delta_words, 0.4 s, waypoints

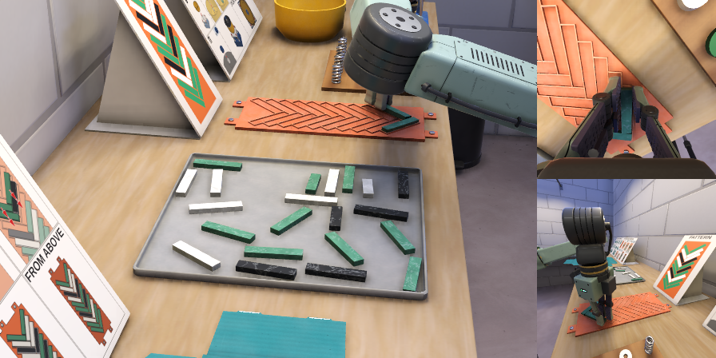R 206 555 1392, -11 99 -5, 79 12 60, 14. Base. Camera 586, 0 46 89, 100 -1 0

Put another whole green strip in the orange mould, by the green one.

R left 2 down 4 tipaway 3 tipright 6 close 14
